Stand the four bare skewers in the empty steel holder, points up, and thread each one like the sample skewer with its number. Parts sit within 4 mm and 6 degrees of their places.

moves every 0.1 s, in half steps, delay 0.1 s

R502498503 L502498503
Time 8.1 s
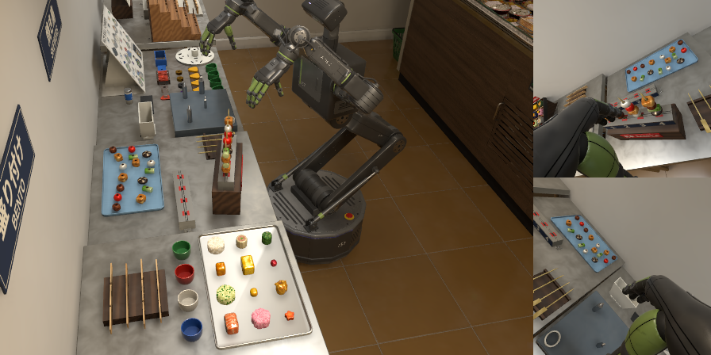C538 R467709706500600500413501451096t515488623i521606624m504606625r487607622l472604602e481692787 L508710623500600500587500549096t515512623i521394624m504394625r487393622l472396602e590706622

Rm500498500
Ri498500500m500481499r500489501l500498501
Ri496500500m500456485r500458494l502476507
Ri495500500m502446462r502437467l506446496
Rm502461457r503451448l507440468
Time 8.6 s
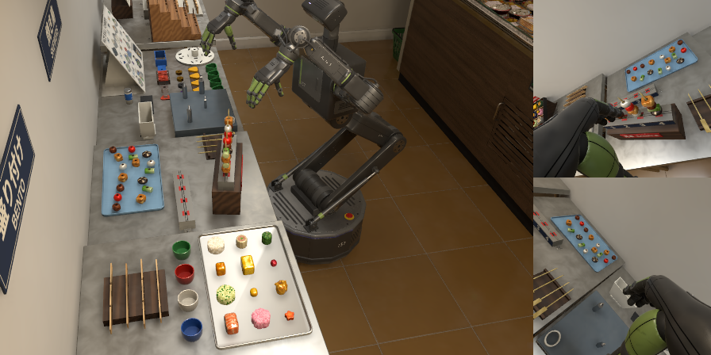C538 R467709706500600501413501451091t515488623i519605624m504582622r487588622l472597606e481692787 L508710623500600500587500549096t515512623i521394624m504394625r487393622l472396602e590706622

Ri498500500m502484470r502479458l505464455
Rl501490466
Rm500499494l500501485
Rt500501500i500499500m500500496r500501495
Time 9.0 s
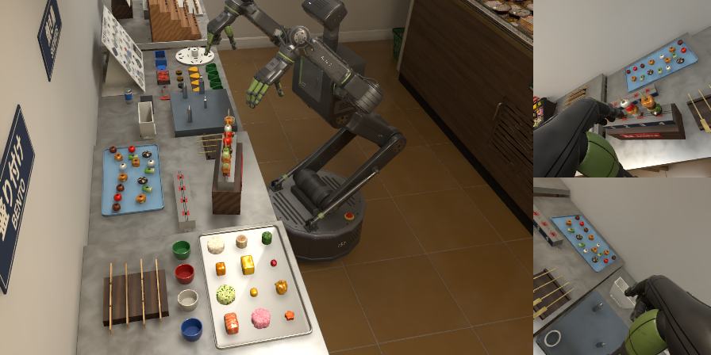C538 R467709706500600501413501451072t515488623i515605624m506544578r490539571l479538566e481692787 L508710623500600500587500549096t515512623i521394624m504394625r487393622l472396602e590706622

Rt500505501i500496501l501501497
R499496503t500508501i500494501
Rt500508501i500491501l500500499
R502496503t500507500
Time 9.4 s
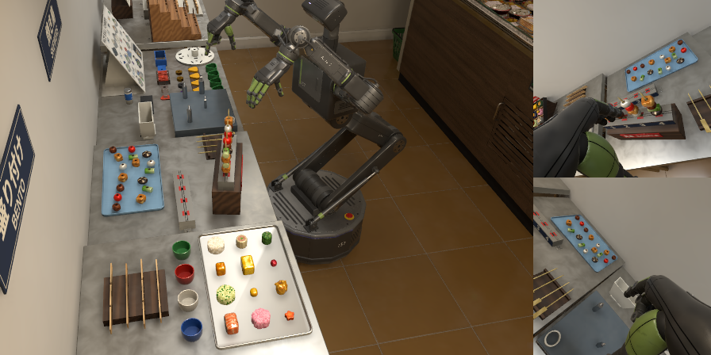C538 R467709706500600501413501451065t515493624i515601625m506544575r490540566l479539560e481692787 L508710623500600500587500549096t515512623i521394624m504394625r487393622l472396602e590706622

Rt500506500i500494500
Rt500505500i500495500
Rt500506500i500495500
Rt500506500i500494500
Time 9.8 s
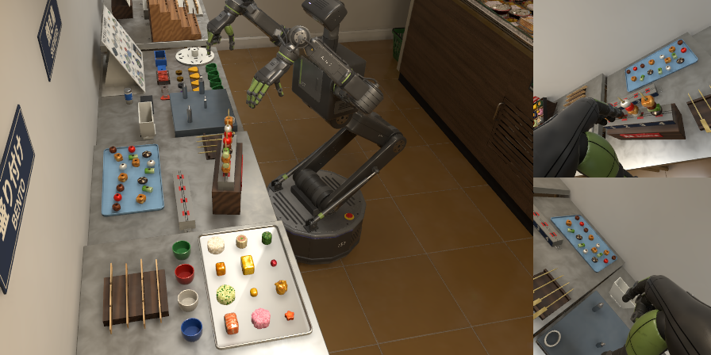C538 R467708706500600501413501451052t515501624i516592625m506544575r490540566l478539560e481692787 L508710623500600500587500549096t515512623i521394624m504394625r487393622l472396602e590706622

Rt500505500i500494500
R502496506t500505500i500495500
Rt500505500i500495500
Rt500505500i500495500
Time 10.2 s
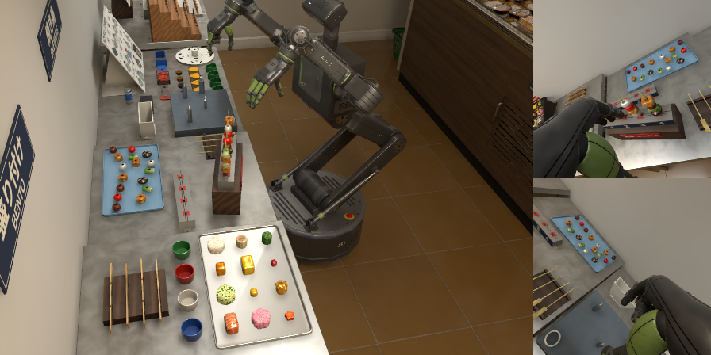C538 R467708706500600501413501451041t515508624i516584625m506544575r490540566l478539560e481692787 L508710623500600500587500549096t515512623i521394624m504394625r487393622l472396602e590706622

Rt500504500i500495500
Rt499504500i499495500
Rt500504500i500495500
R502496503t500504500i500495500 L499496503
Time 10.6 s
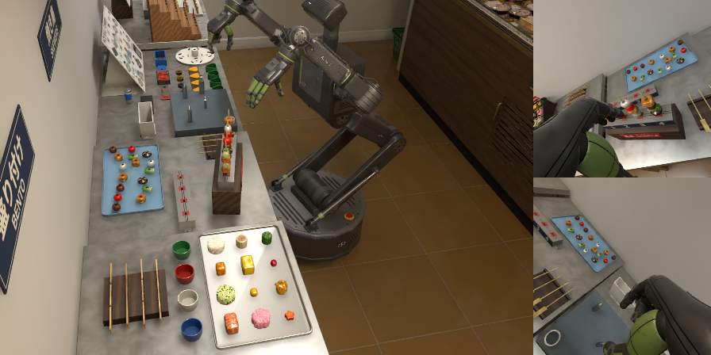C538 R467708706500600501413501451033t515513624i515578625m506544575r490540566l478539560e481692787 L508710623500600500587500549096t515512623i521394624m504394625r487393622l472396602e590706622

R502488503t500504500i500495500e500492500 L499488503e500490500
R501476502t500504500i500495500e500478500 L502474503e500478500
R499462503t500504500i500495500e500464500 L502460503e500464500
R502450503t500504500i500495500e502456499 L502450503e498456501
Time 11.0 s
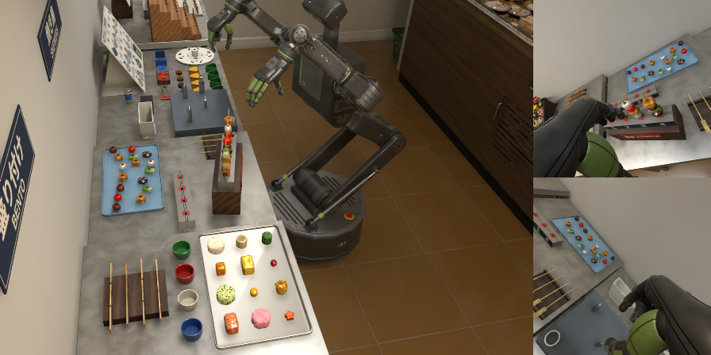C538 R467706706500600501413501451025t515518624i515572625m506544574r490540566l478539560e481690787 L508707623500600500587500549096t515512623i521394624m504394625r487393622l472396602e590704622

R502444503t500504500i500495500e503452498 L500444504e495452503
R501450502t500504500i500495500e502456499 L500448504e497454502
R499456503t500504500i500495500e500458500 L501456502e500458500
R499456503t500504500i500495500e500460500 L501456502e500458500
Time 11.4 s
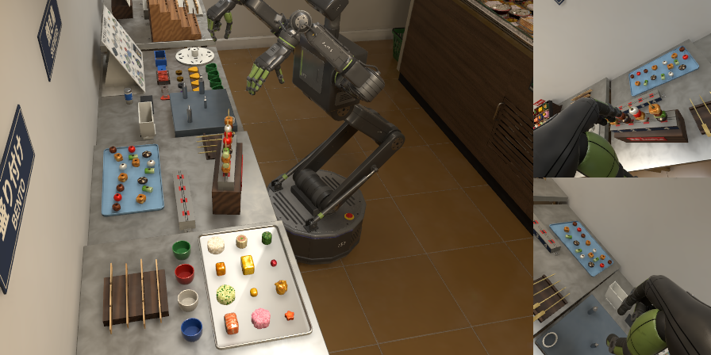C538 R467695706500600501413501451017t515523624i516566626m506544574r490540566l478539560e482680787 L508696623500600500587500549096t515512623i521394624m504394625r487393622l472396602e589694622

R500458504t500504500i500495500e500460500 L501456502e500458500
R502460503t500504500i500495500e498460501 L500458504e500460500
R502458503t500505500i501494500e498460501 L500458504e500460500
R502458503t500505500i501494500e498460501 L502458503e500460500
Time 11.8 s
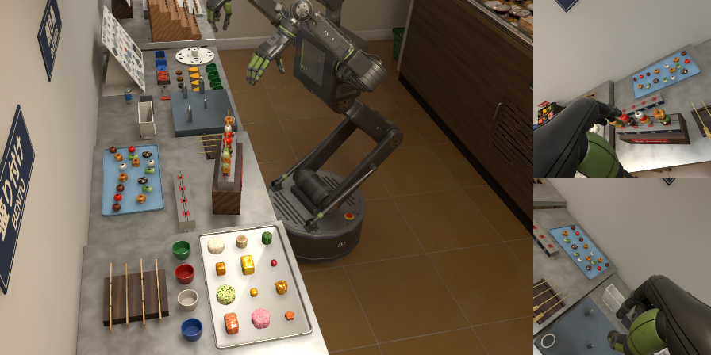C538 R467686706500600501413501451009t515528624i516560626m506544574r490540566l478539560e481671787 L508688623500600500587500549096t515512623i521394624m504394625r487393622l472396602e589685622

R500460504t500505500i501494500e498460501 L502460503e502460499
R499468503t499505500i500494500e496462505 L502466503e505464497
R501482502t500505500e497476502 L501480502e502478496
Rt500505500
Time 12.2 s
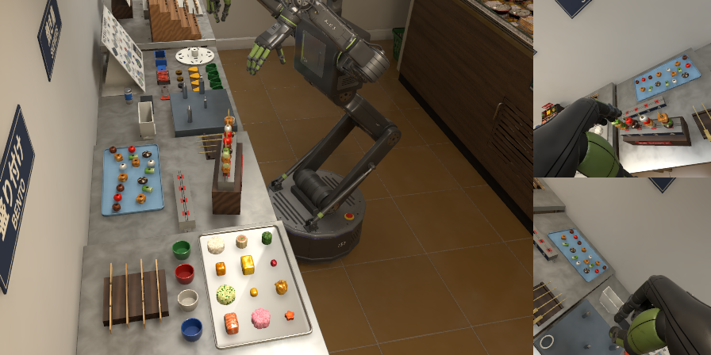C538 R467678706500600501413501451000t515534624i517553626m506544574r490540566l478539560e481663787 L508680623500600500587500549096t515512623i521394624m504394625r487393622l472396602e590677622

Rt500505500
Rt500505500 L500496504
Rt500506499
Rt500504498i500497499m500500499r500500499
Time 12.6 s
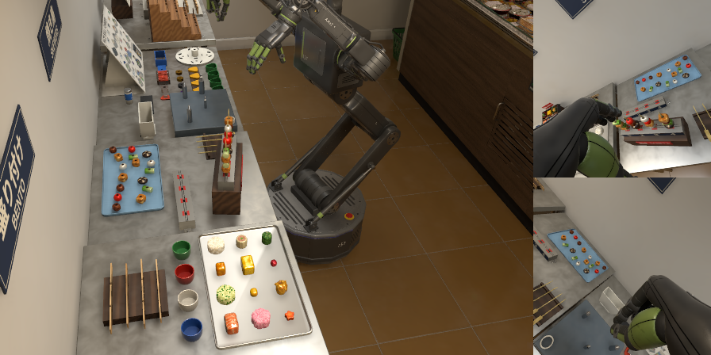C538 R467678706500600501413501451000t515538625i517550625m506544574r490540566l478539560e481662787 L508679623500600500587500549096t515512623i521394624m504394625r487393622l472396602e590676622

Rm500500498r500500498l501500499
Rt501504499i501496499m500500497l501500498 B502501504
Rm500500497r500501498l500500498 B506503511
Rr500501498l500501498 B512507522
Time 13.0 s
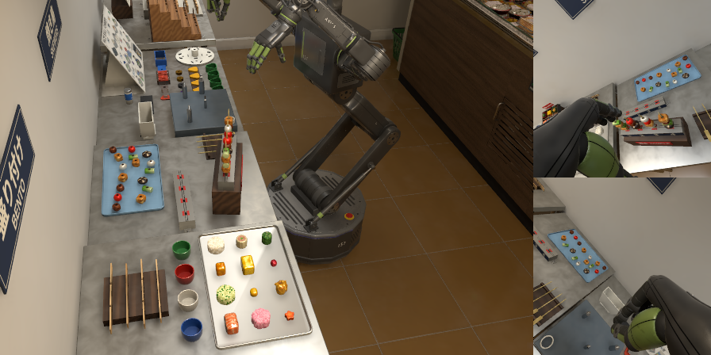C538 R467678705500600501413501450000t515538624i517549625m506544572r490540564l479539559e481662787 L508679623500600500587500549096t515512623i521394624m504394625r487393622l472396602e590676622

Ri500497499m500500498r500501498l500501498 B518510532
B523513541
Rr500500499 B527515549
Rt500503498i500498499 B531518557
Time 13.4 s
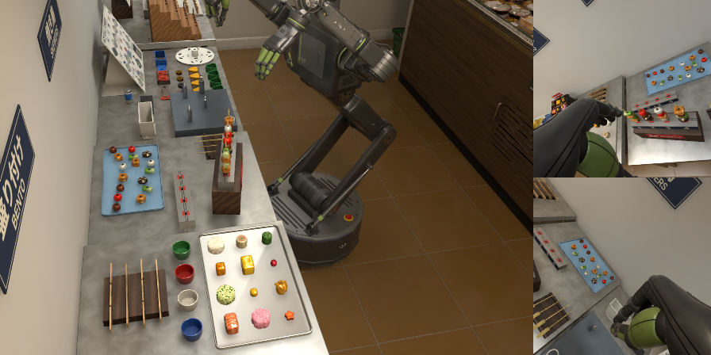C538 R467678689500600500418500443000t515539625i517550625m506544570r490541562l479540556e473662771 L515679611500600499582500557096t515512623i521394624m504394625r487393622l472396602e597676617

B535520564
Rt500503499 B538523569
Rm500500501r500500501l500500501 B540525574
B542526578
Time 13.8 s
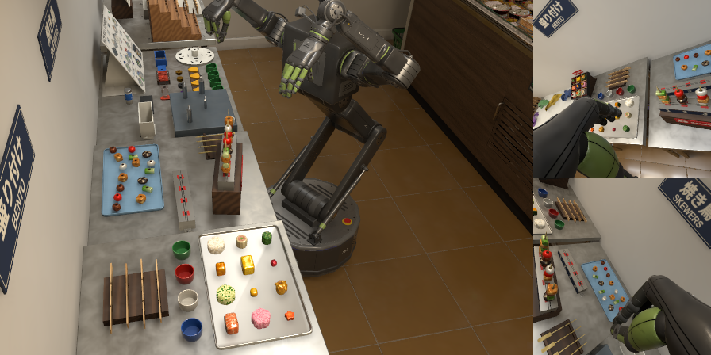C538 R471678655500600501430501429000t515537624i517548625m506544569r490541562l479540556e462662737 L533679587500600499570500571096t515512623i521394624m504394625r487393622l472396602e612676607

Ri500501500 B543526581
Rt500504498 B543527582
Rm500500501 B543527581
Rt500504499r500500501 B543527580
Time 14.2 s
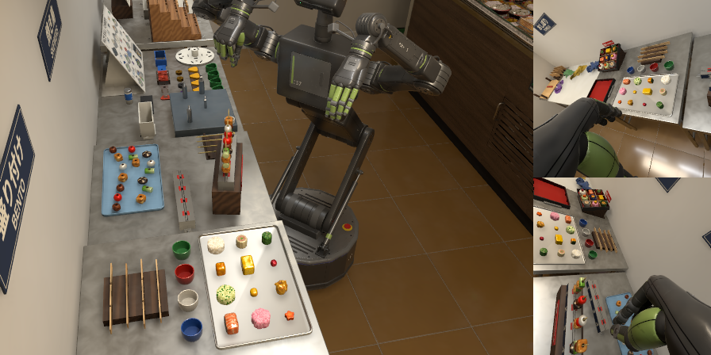C538 R486678613500600501449501414000t515537625i517548625m506544570r490541563l478540557e458662690 L562679561500600500552500586096t515512623i521394624m504394625r487393622l472396602e634676600

Rt500505499r500499500 B542526578
Rm500500499r500500499l501500499 B540524575
Rt500504499 B538522570
B535520564
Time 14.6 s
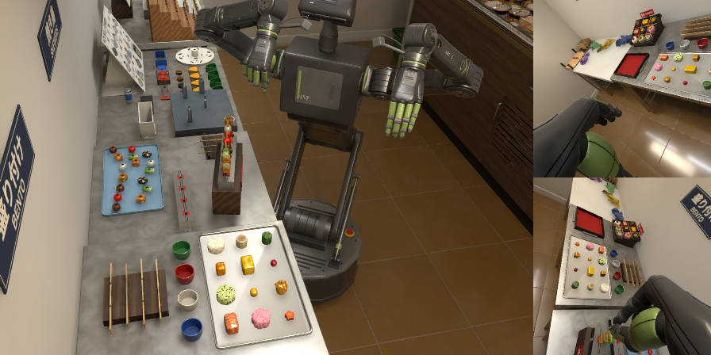C538 R510678576500600501470501405000t515537625i517548625m506544571r490541563l478540557e464662645 L596679543500600500530500595096t515512623i521394624m504394625r487393622l472396602e657676599

B531518557
B526516549
Rl500500501 B522513541
B518510532
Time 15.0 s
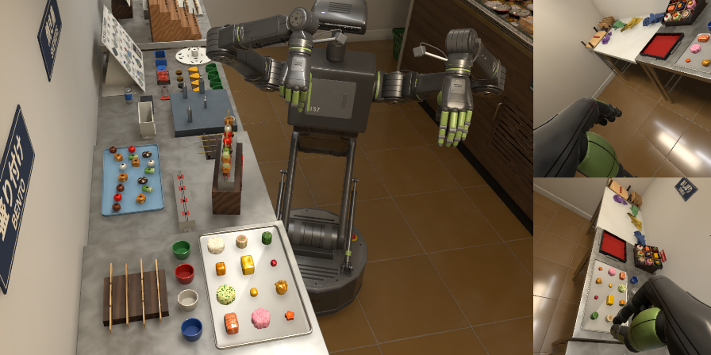C538 R533678553500600501487501401000t515537625i517548625m506544570r490541562l479540556e476662613 L624679536500600500513500599096t515512623i521394624m504394625r487393622l472396602e674676601

Ri500502500 B513507522
B507503512
Rt500503498
hold
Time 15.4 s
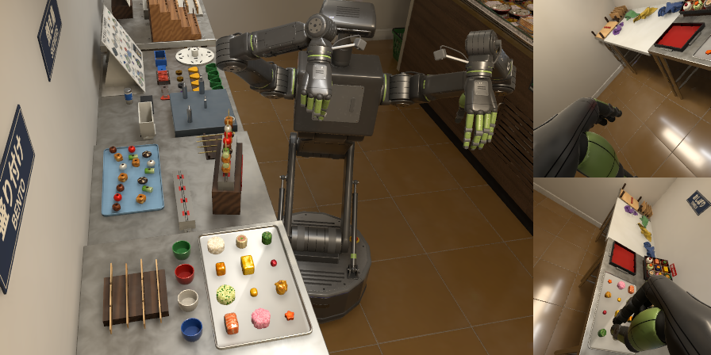C538 R544678544499600501494501400000t515537625i517548625m506544570r490541562l479540557e482662601 L635679534500600500506500600096t515512623i521394624m504394625r487393622l472396602e681676602

Rt500504499i500501500
Rl500500499
Rm500500499
hold
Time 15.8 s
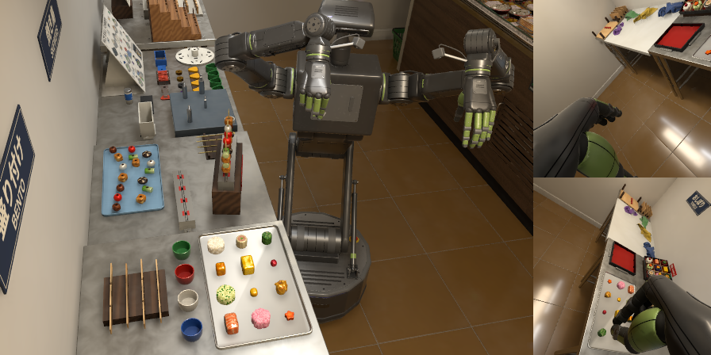C538 R543678545500600500494500400000t514537624i518548625m506544570r490541562l479540557e482662601 L635679535501600500506500600096t515512623i521394624m504394625r487393622l472396602e680676602

R497498502
hold
hold
Rt500503498
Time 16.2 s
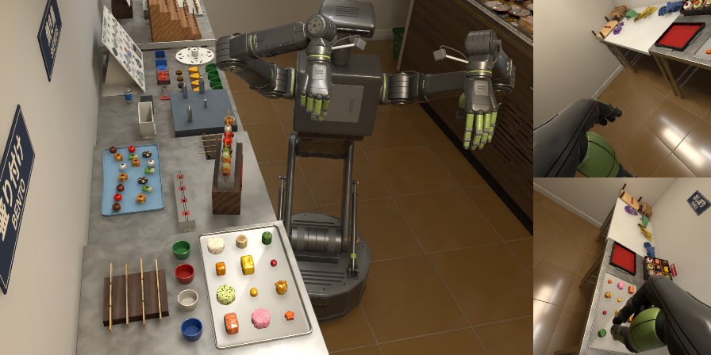C538 R543678545500600501494501400000t514537624i518548625m506544569r490541562l478540556e482662601 L635679534500600500506500600096t515512623i521394624m504394625r487393622l472396602e680676602

Ri500502500
hold
R494500499501502497500r500500499
R489504498502508492500
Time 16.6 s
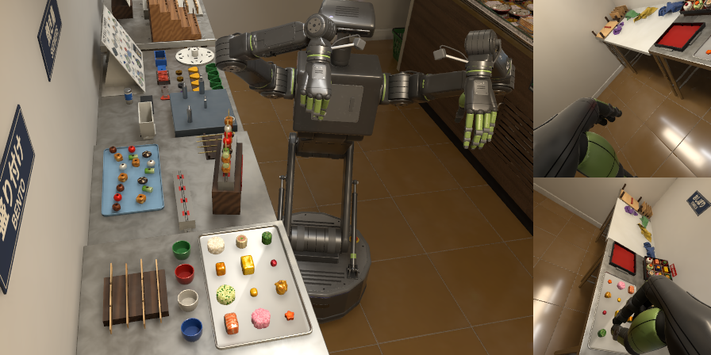C538 R543678545500600501494501400000t514536624i518548625m506544569r490541562l478540556e482662601 L635679534500600500506500600096t515512623i521394624m504394625r487393622l472396602e680676602

R481508496504514483500
R473512491505520478500
R467516486506524472500
R461518484507530467500
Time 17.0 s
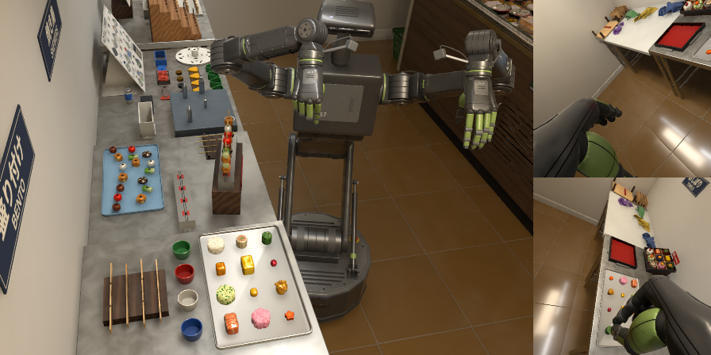C538 R540680543513599503483505402000t514536623i518548625m506544569r490541561l478540556e479664601 L635679534500600500506500600096t515512623i521394624m504394625r487393622l472396602e680676602

R453522482511538462500
R445526481512544456500e452532514
R439532479515548453500
R430536480517554449500
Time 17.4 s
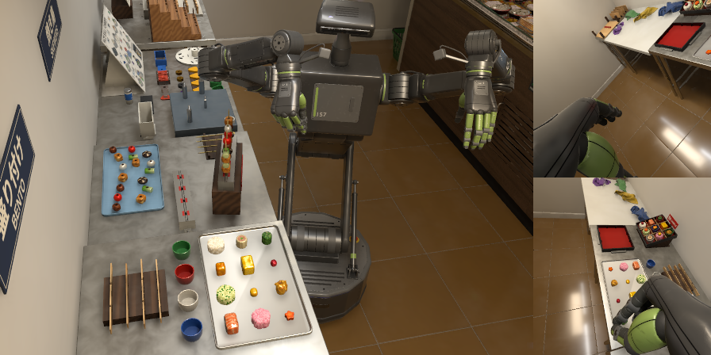C538 R531685538542591503459522411000t514536623i518548625m506544569r490541561l478540556e469671602 L635679534500600500506500600096t515512623i521394624m504394625r487393622l472396602e680676602

R423542480520560447500
R415546483522566445500
R410552486524570442500
R404556490528576439500
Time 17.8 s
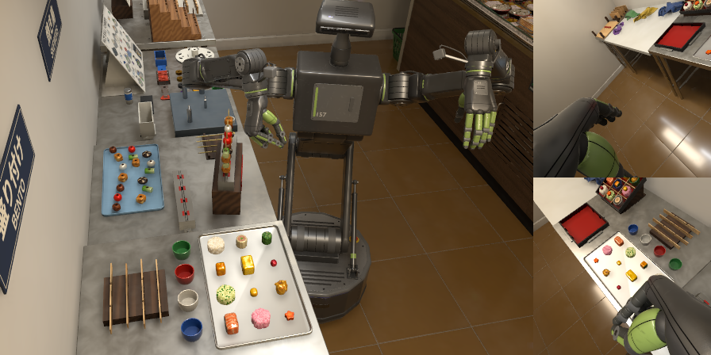C538 R516694533573567488440555442000t514536623i518548625m506544569r490541561l478540556e457682608 L635679534500600500506500600096t515512623i521394624m504394625r487393622l472396602e680676602

R395562496531580440500 L499498503
R389566505533582441500
R387572513535584440500
R386574523537586439500
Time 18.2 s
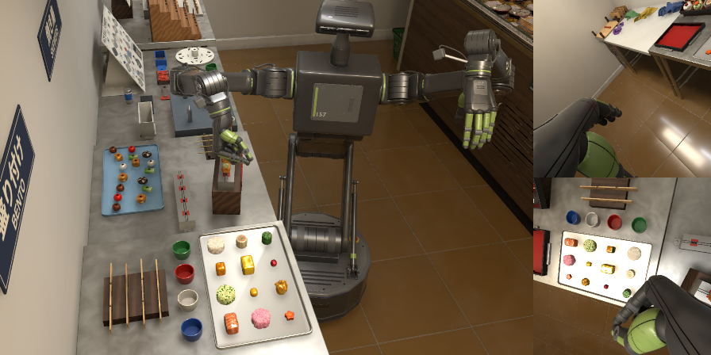C538 R493707531579538453453588493000t514536623i518548625m506544569r490541561l478540556e445695620 L635679534500600500506500600096t515512623i521394624m504394625r487393622l472396602e680676602

R385576536538588437500
R387578546539588439500
R391580556539586442500
R394578565540586444500
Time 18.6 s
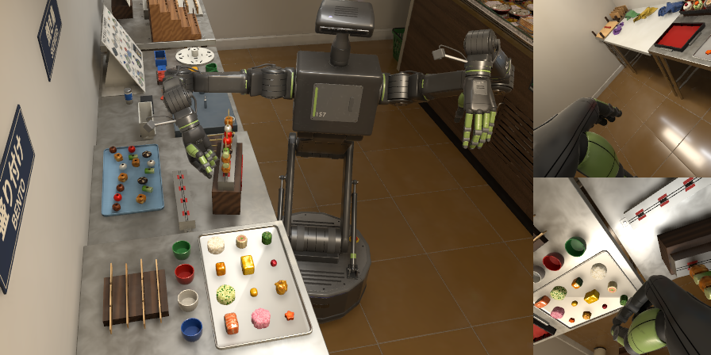C538 R468723537551526418506594534000t514536623i518548625m506544569r490541561l478540556e437706638 L634679534500600500506500600096t515512623i521394624m504394625r487393622l472396602e680676602

R403574574538586445500
R411568580537582446500
R420562587533580448500i500501500
R428556589531576452500t500504499
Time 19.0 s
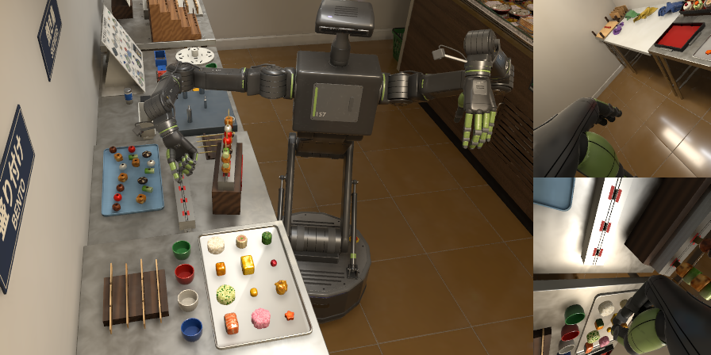C538 R445740552508539408564568535000t514536623i518548625m506544569r490541561l478540556e436712657 L634679534501600500506500600096t515512623i521394624m504394625r487393622l472396602e680676602

R438548589529572453500
R446542587526568455500i500502500
R456536583522562460500
R463528576521556465500
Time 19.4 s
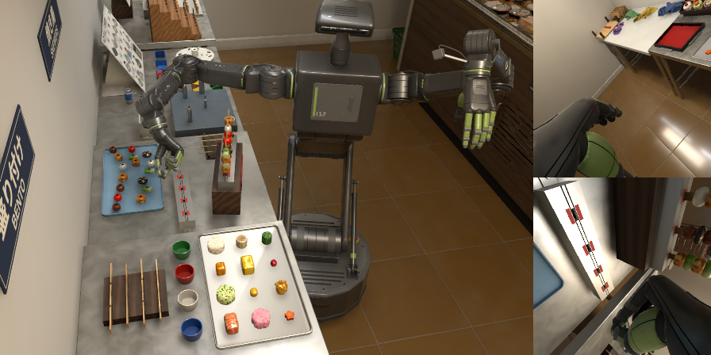C538 R431751572479560423593536503000t514536624i518548624m506544569r490541561l478540556e439713675 L634679534501600500506500600096t515512623i521394624m504394625r487393622l472396602e680676602

R470522569518550469500
R475516561515544471500
R481512552511538476500i500502500
R486508542510532482500i500502500
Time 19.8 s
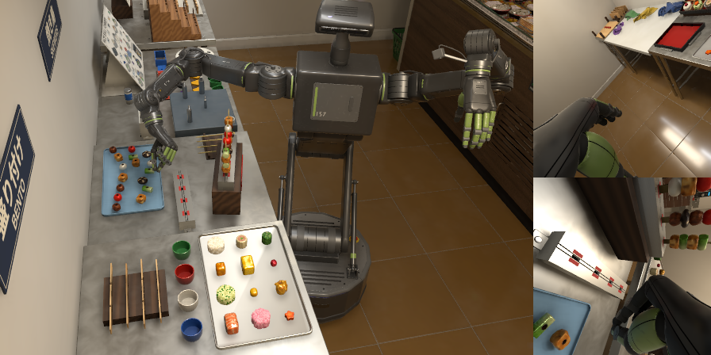C538 R424757587470574440595516472000t514536624i518548624m506544569r490541561l478540556e443712686 L634679534501600500506500600096t515512623i521394624m504394625r487393622l472396602e680676602

R490506533507524486500i500502500
R494502520504514491500
R498500511502508496500
hold
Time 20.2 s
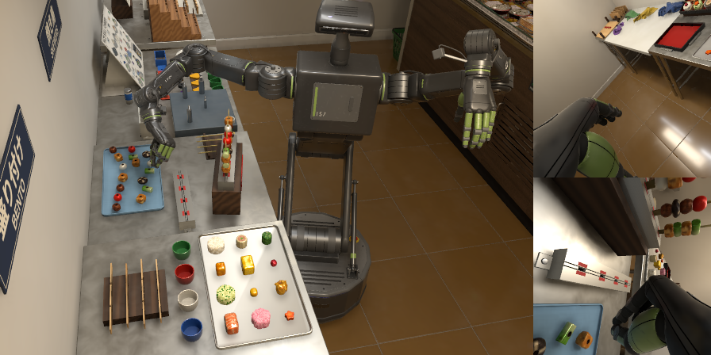C538 R422758593469580448590508458000t514536624i518548624m506544569r490541561l478540556e446710691 L634679534501600500506500600096t515512623i521394624m504394625r487393622l472396602e680676602

hold
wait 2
R503498498
R505498497
hold
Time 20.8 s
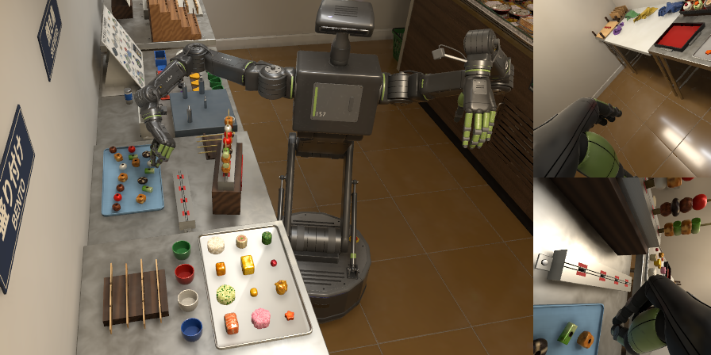C538 R422758593468580449590509457000t514536624i518548624m506544569r490541561l478540556e446710692 L634679534501600500506500600096t515512623i521394624m504394625r487393622l472396602e680676602

hold
R502498499t500503499
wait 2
R502498499499502498500
R505496497497504495500
R507494496495508492500
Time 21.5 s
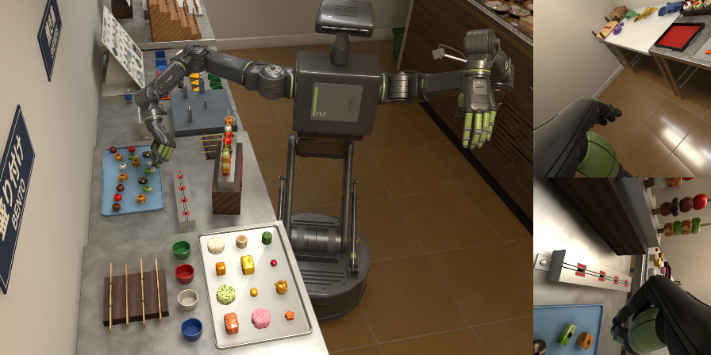C538 R422758593468580449590508457000t514536624i518548624m506544569r490541561l478540556e446710691 L634679534501600500506500600096t515512623i521394624m504394625r487393622l472396602e680676602

R509492492493514485500e504492507
R511488491492520479500e505488508
R511486488491526475500e505490508
R512484485488530470500e508490512
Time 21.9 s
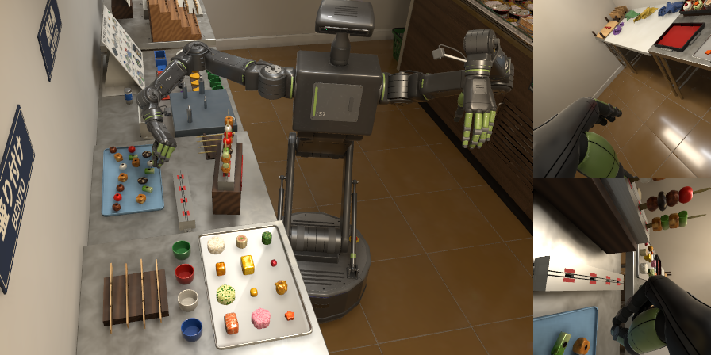C538 R424757591472581448585497448000t514536624i518548624m506544569r490541561l478540556e446709693 L634679534501600500506500600096t515512623i521394624m504394625r487393622l472396602e680676602

R509482485486536464500e509490513
R504480488486542459500e511490517
R498478489487546454500e510482512
R490480492487552449500e511482514
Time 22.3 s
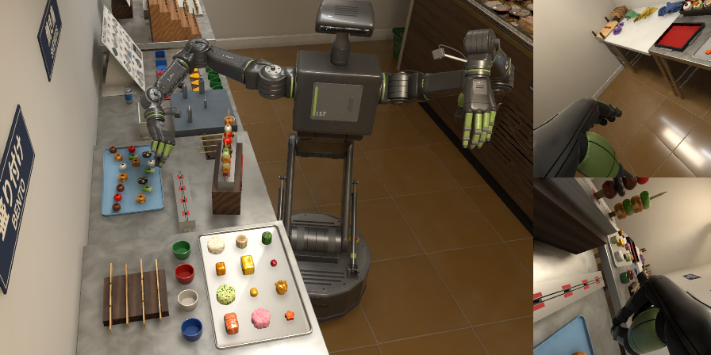C538 R425754588480583447565471429000t514536624i518548624m506544569r490541561l478540556e448707695 L634679534501600500506500600096t515512623i521394624m504394625r487393622l472396602e681676602

R482484497488560444500e514486517
R473486506487566439500e516482521
R462494515490570435500e516476518
R455504526492576432500e516472514
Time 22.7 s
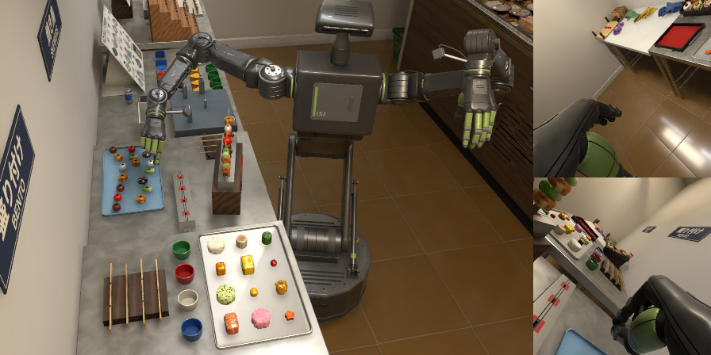C538 R422751588492584446512447416000t514536624i518548624m506544569r490541561l478540556e451703699 L634679534501600500506500600096t515512623i521394624m504394625r487393622l472396602e680676602

R451514538494582431500
R447526555496586431500
R448536571499590432500
R454544584502592437500e518466510
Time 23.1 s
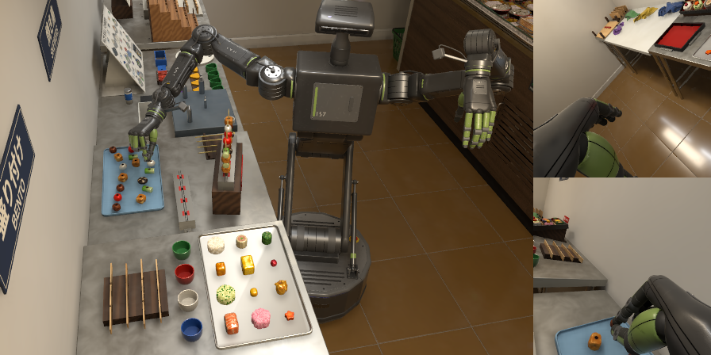C538 R411754596503583444439457433000t514536624i518548624m506544569r490541561l478540556e455696702 L635679534501600500506500600096t515512623i521394624m504394625r487393622l472396602e680676602

R461546591509590444500e514464503
R470542598516584451500e511458495
R482536597525578461500
R494528594532570465500
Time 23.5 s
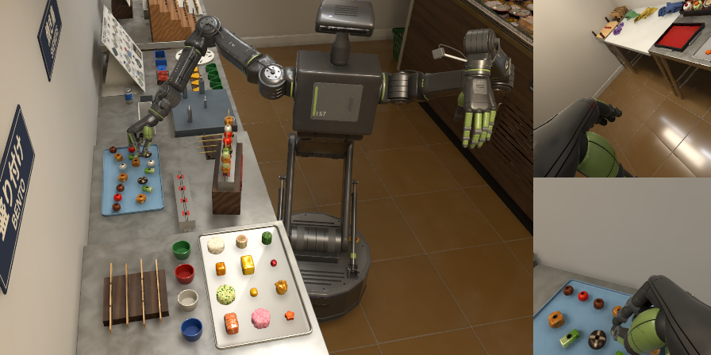C538 R403764616503585447401496488000t514536624i518548624m506544569r490541561l478540556e458688703 L634679535501600500506500600096t515512623i521394624m504394625r487393622l472396602e680676602

R511520588536564467500e498446463
R529514583538558466500
R545508578539554465500
R561500573541550464500e498456456
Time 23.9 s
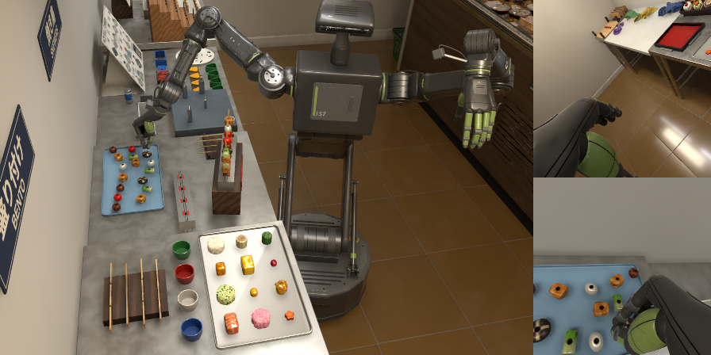C538 R405770637505595468409517539000t514536624i518548624m506544569r490541561l478540556e458677696 L634679534501600500506500600096t515512623i521394624m504394625r487393622l472396602e680676602

R573494562540544462500e499458453
R582486554539540461500e497464454
R587478544537538462500t501504499e495468456
R588470534536534463500e496472457
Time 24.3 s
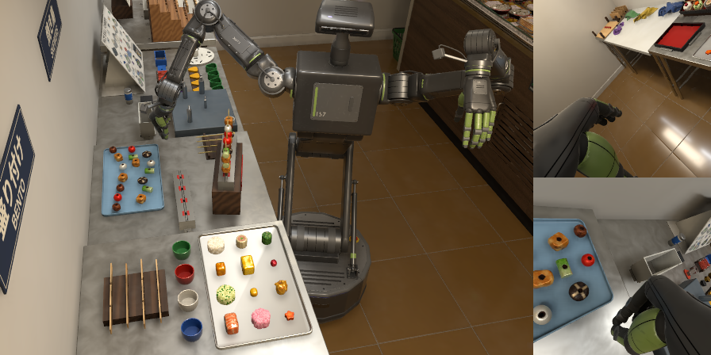C538 R420769652524597492435522572000t514536624i518548624m506544569r490541561l478540556e458669688 L635679535501600500506500600096t515512623i521394624m504394625r487393622l472396602e680676602

R587466525536530463500e496478457
R583462518531526463500t500504499e497482459
R577460510528522466500e498484463
R570460505524520468500e497488466
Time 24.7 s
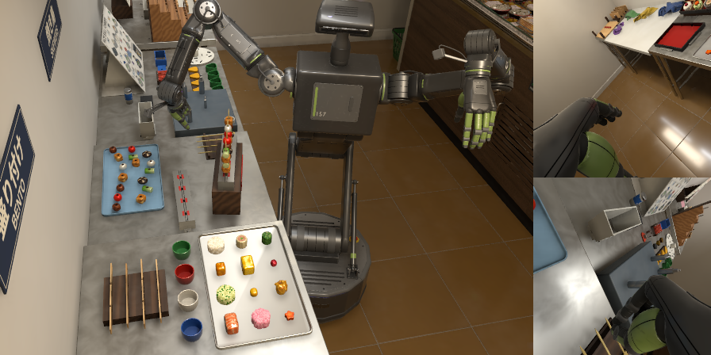C538 R440762660548587508459514590000t515537624i518548625m506544569r490541561l478540556e458663679 L635679534501600500506500600096t515512623i521394624m504394625r487393622l472396602e680676602

R562462501522518472500e495490470
R551464498519514474500e495492474
R542468495517510478500e497496476
R535474495513508482500e497498481
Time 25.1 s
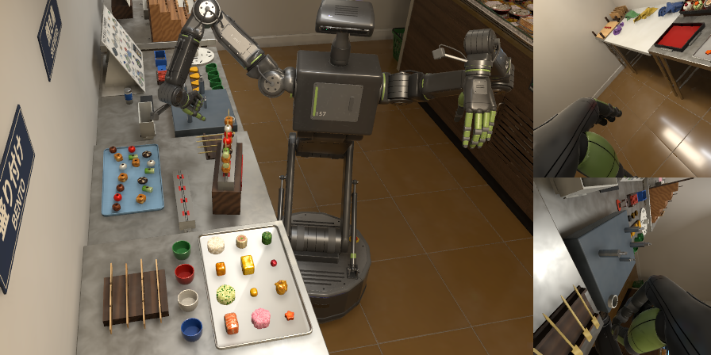C538 R454753661567573514474505597000t514537624i518548625m506544569r490541561l478540556e458660673 L635679534501600500506500600096t515512623i521394624m504394625r487393622l472396602e680676602

R526478495509508487500e499496487
R516484499506506491500
R509492499
R503498501501500497500
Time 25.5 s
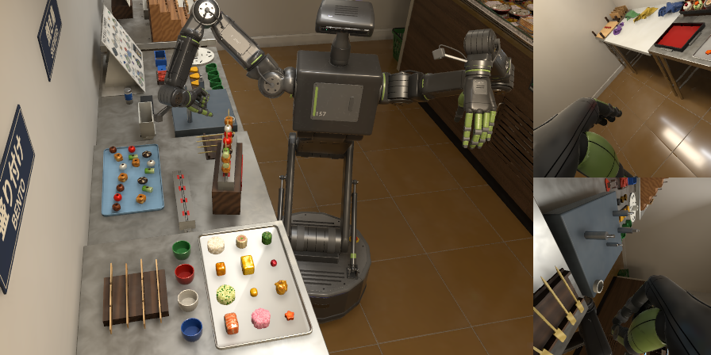C538 R460748660574565515480500598000t514537624i518548625m506544569r490541561l478540556e458659670 L635679534501600500506500600096t515512623i521394624m504394625r487393622l472396602e680676602

hold
hold
R502498499t500503499
R500510504t500502499i500503500
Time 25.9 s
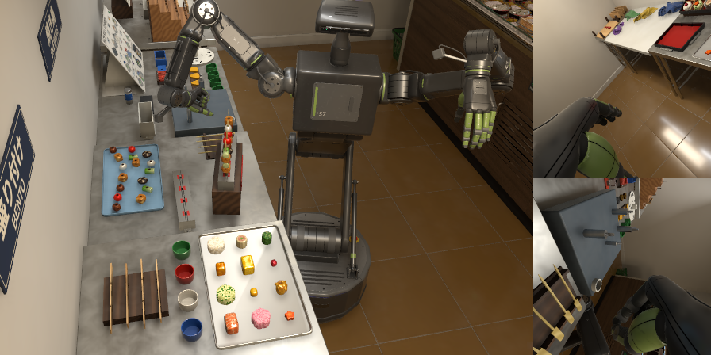C538 R460748660575564515480500598000t514537624i518548625m506544569r490541561l478540556e457660670 L635679534501600500506500600096t515512623i521394624m504394625r487393622l472396602e680676602

R499532517500498500500t500498500i499508501m500500502r500500502l501500501
R498556530500496500500t500494501i498517503m500500504r500499504l501499503
R495576541500496500500t500493500i498519502m500500505r500499504
R495580544500496500500i498514501m500500503r500500502l500500502
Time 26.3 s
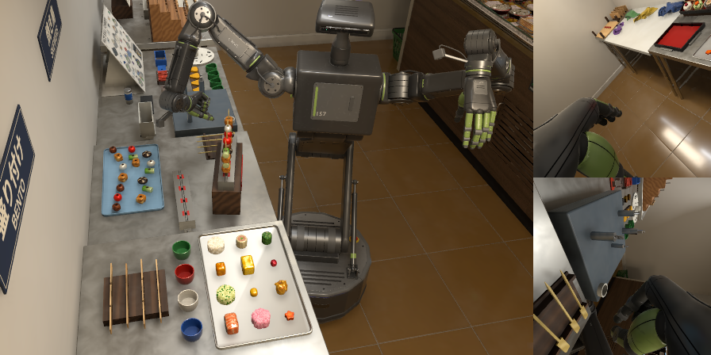C538 R460757664575564516479500598002t514533624i517557627m506544572r490540564l479539558e455663669 L635679534500600500506500600096t515512623i521394624m504394625r487393622l472396602e680676602

R496570538t500498500i499503498r500500501l500500501
R499546524499498503500
R500520512499498503500t501501501
hold
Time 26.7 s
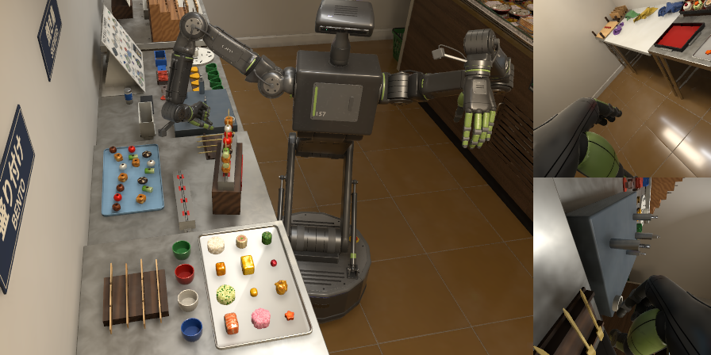C538 R459770671575564517477500597009t514530624i516563626m506544574r490540566l479539559e449670667 L634679534501600500506500600096t515512623i521394624m504394625r487393622l472396602e680676602

hold
Rt500501500
R502504499
R501516497
